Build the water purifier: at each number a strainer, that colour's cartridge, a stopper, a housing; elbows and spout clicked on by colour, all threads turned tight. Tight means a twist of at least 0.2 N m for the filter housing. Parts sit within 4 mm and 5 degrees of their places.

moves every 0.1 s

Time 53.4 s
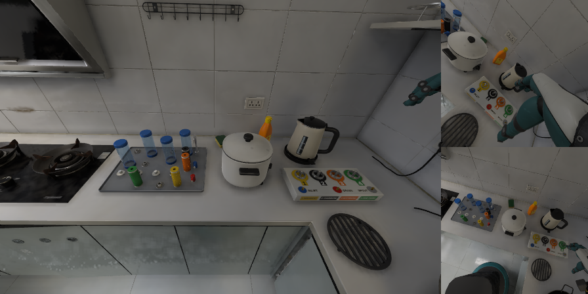C537 R624531328499600500475500597096t515488623i521606624m504606625r487607622l472604602e624539249 E485531

R499498500
R499495499e500498501
R499488498e500490498
R499479497501500500500e501479495
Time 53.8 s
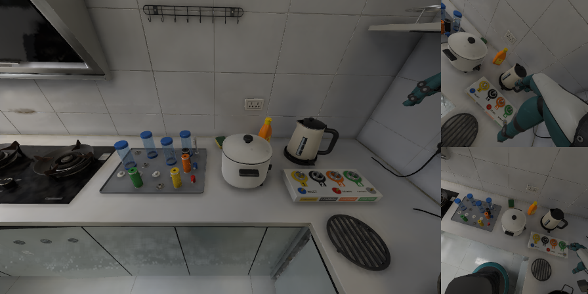C536 R623531328499600500475500597096t515488623i521606624m504606625r487607622l472604602e624539249 E485531

R499471498e498459485
R499469499e497453484
R499471500e497457488
R498476501e500471496
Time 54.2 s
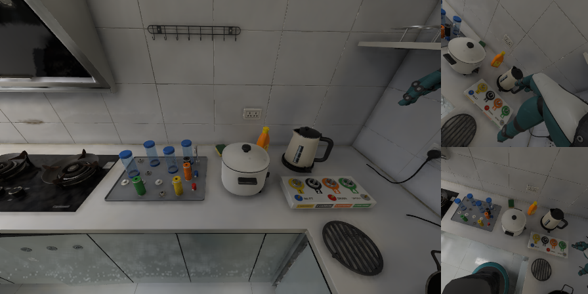C535 R623530332499600501475499597096t515488623i521606624m504606625r487607622l472604602e622532247 E485531

R499479502e501478499
R499479502500500500500e501476499
R498481502e502480501
R497487501e504494506
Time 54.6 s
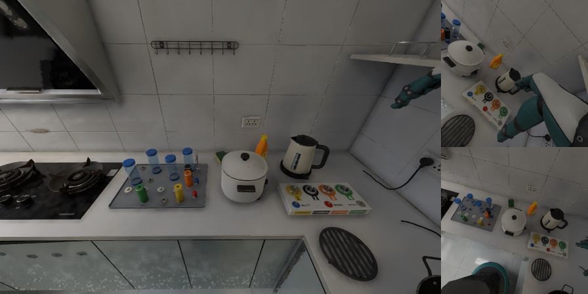C533 R622532335499600501475499597096t515488623i521606624m504606625r487607622l472604602e621531248 E485531

R497495501e505503508
Re502505506
R499500501499500500500
hold
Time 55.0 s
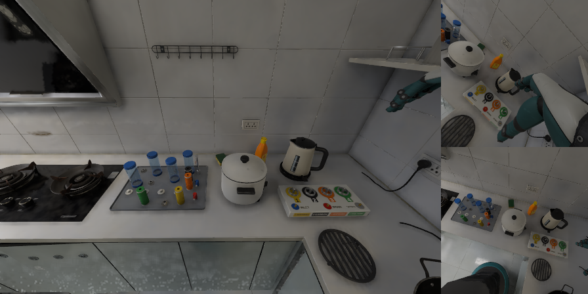C533 R621534336499600500475500597096t515488623i521606624m504606625r487607622l472604602e622534250 E485531

hold
E500503
E500518
E500540
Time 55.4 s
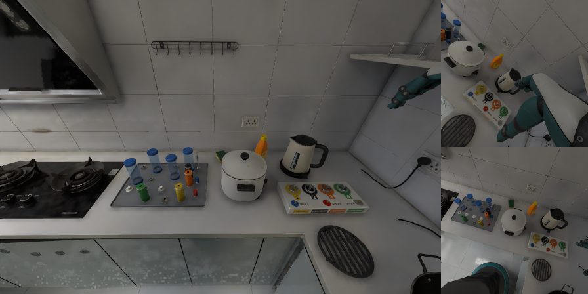C535 R621532336499600500475500597096t515488623i521606624m504606625r487607622l472604602e621532250 E485533

E500556
E500551
hold
hold
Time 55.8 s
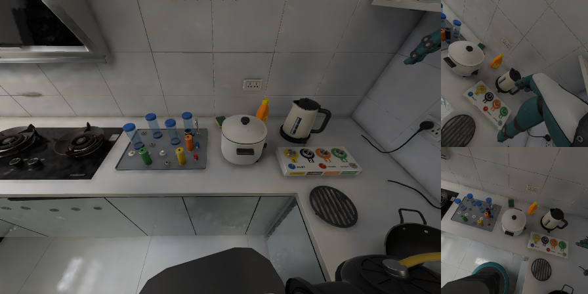C546 R622528338499600500475500597096t515488623i521606624m504606625r487607622l472604602e621527252 E485544

hold
hold
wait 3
E491497
E467488
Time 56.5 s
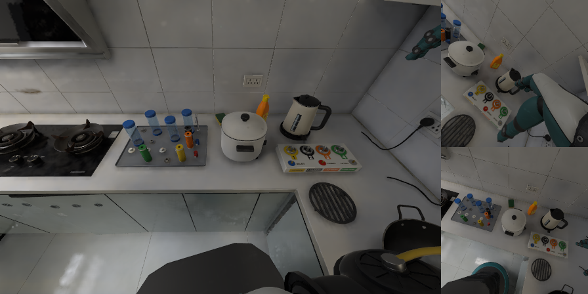C547 R621528339499600500475500597096t515488623i521606624m504606625r487607622l472604602e621527253 E485545

E435477
E407467
E397464
E410468
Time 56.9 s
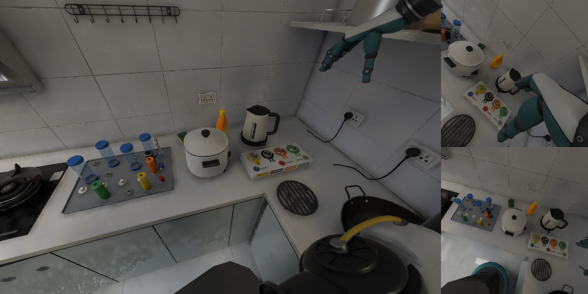C540 R580530370499600500446500584096t515488623i521606624m504606625r487607622l472604602e608530288 E467538

E440479
hold
hold
hold
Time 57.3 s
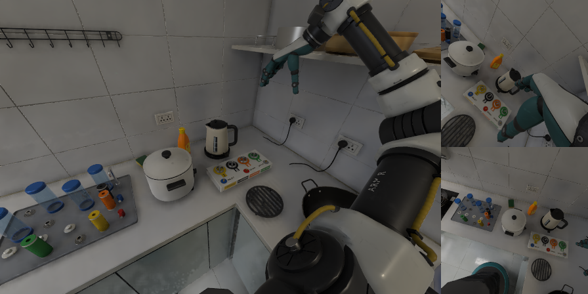C536 R549532382499600500430500571096t515488623i521606624m504606625r487607622l472604602e593531308 E455534

hold
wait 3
R498500500
R496504502
R494510506500499500500
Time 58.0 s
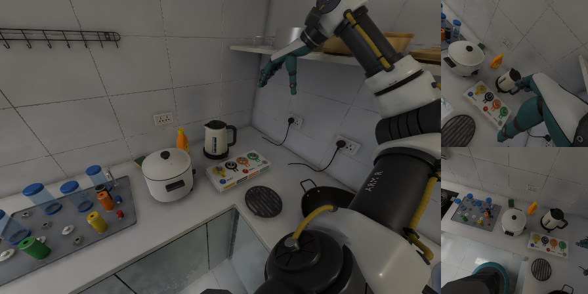C536 R548533383499600500429500571096t515488623i521606624m504606625r487607622l472604602e592533309 E455534

R491516511500498499500
R487522514500497499500e492521518
R483528516499497499500e489527521
R478532517500496499500e485533524
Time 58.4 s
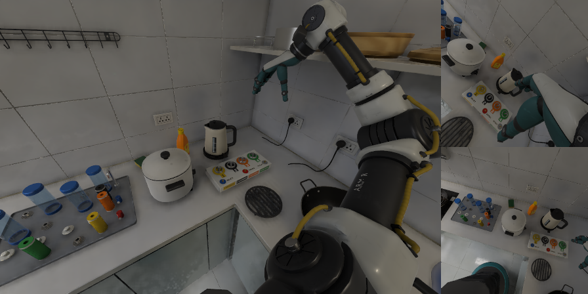C536 R544541388500600499427501568096t515488623i521606624m504606625r487607622l472604602e590540315 E455534

R474537518500496499500e481535525
R470540518500495499500e479539524
R467542517500495499500e475541524
R463542515500495499500e472542522
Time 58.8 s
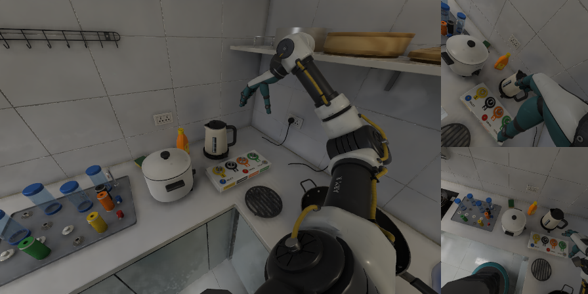C536 R534557395501600498423502564096t515488623i521606624m504606625r487607622l472604602e582555324 E455534

R459543513500495500500
R457541510500495500500
R456540506501495500500
R457536503501495500500
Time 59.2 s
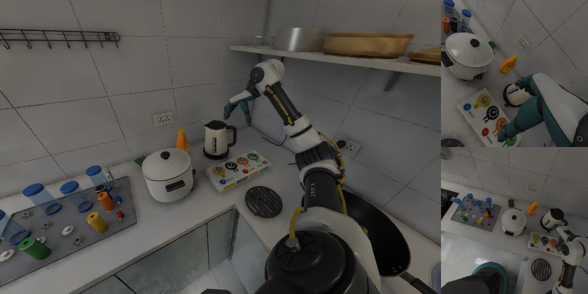C536 R518574399501600498419502559096t515488623i521606624m504606625r487607622l472604602e570571330 E455534

R459532501501495501500
R461528498501496501500
R463524496501497501500
R468520495501497500500
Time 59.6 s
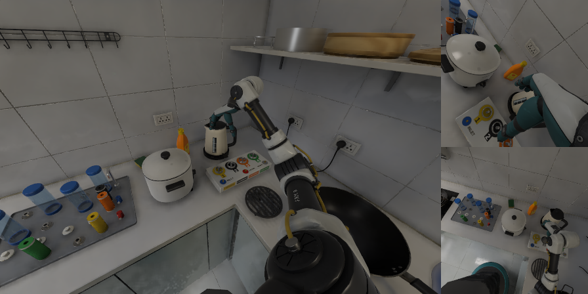C536 R503586399501600499416501554096t515488623i521606624m504606625r487607622l472604602e558583333 E455534

R474515495
R480510496501498501500
R487506496
R494502497
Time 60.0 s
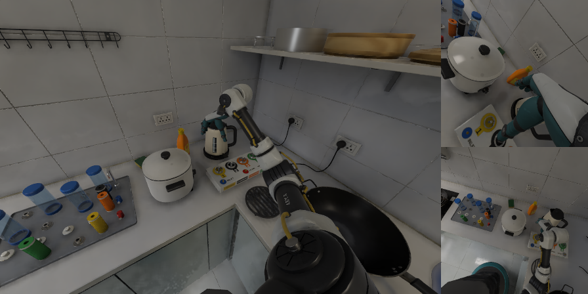C536 R495591398500600500414500552096t515488623i521606624m504606625r487607622l472604602e551589332 E455534

R498500498500500500500
hold
hold
hold
hold
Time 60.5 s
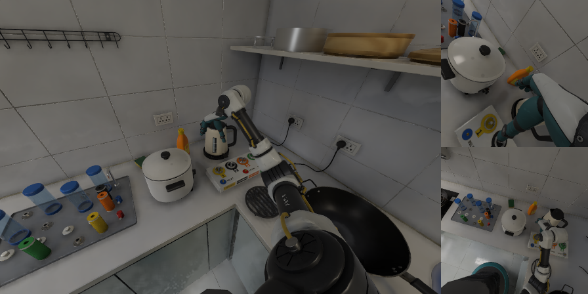C536 R494592398500600500414500552096t515488623i521606624m504606625r487607622l472604602e550590332 E455534

R500497498
R500496497
R500496497
R500496497
hold
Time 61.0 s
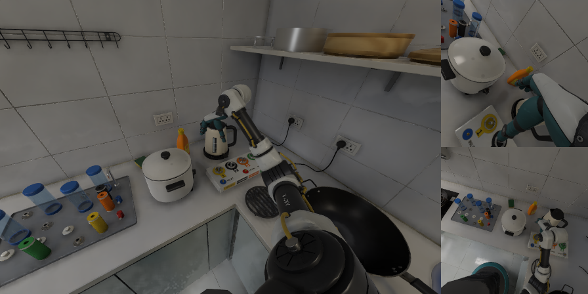C536 R494591398500600500414500552096t515488623i521606624m504606625r487607622l472604602e551589333 E455534

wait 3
Rr500498500
Ri501500500m501500500r500475500l501490505
Ri502500500m502500500r501445484l504460505
Rr502440459l507437484
